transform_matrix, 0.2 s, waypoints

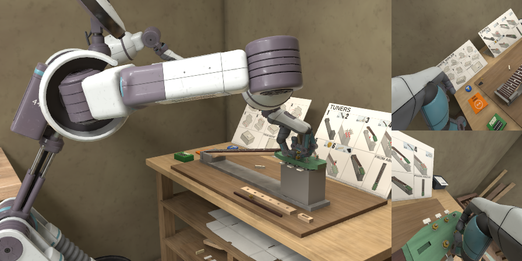R 716 -210 169, 5 -5 -100, 62 -78 7, 0, tips 25 44 133, 27 72 136, 9 56 79. L 563 518 351, 0 0 -100, -100 0 0, 42, tips 22 -16 147, 21 -101 148, 9 -55 93. Base. Camera -18 -1274 566, 33 92 -23, 94 -35 -4
right matrix: 0.781 0.622 0.050 0.716 0.624 -0.780 -0.050 -0.210 0.008 0.071 -0.997 0.169; gripper: 0.000; thumb: 0.025 0.044 0.133; index: 0.027 0.072 0.136; middle: 0.009 0.056 0.079
left matrix: 0.001 -1.000 0.004 0.563 -1.000 -0.001 -0.002 0.518 0.002 -0.004 -1.000 0.351; gripper: 0.042; thumb: 0.022 -0.016 0.147; index: 0.021 -0.101 0.148; middle: 0.009 -0.055 0.093
base: 0.000 0.000 0.000

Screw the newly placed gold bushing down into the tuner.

right matrix: 0.654 0.755 0.051 0.717 0.756 -0.652 -0.053 -0.211 -0.007 0.074 -0.997 0.169; thumb: 0.025 0.043 0.133; middle: 0.009 0.055 0.080
left matrix: 0.001 -1.000 0.005 0.562 -1.000 -0.001 -0.003 0.517 0.003 -0.005 -1.000 0.351; thumb: 0.021 -0.016 0.147; middle: 0.009 -0.055 0.092
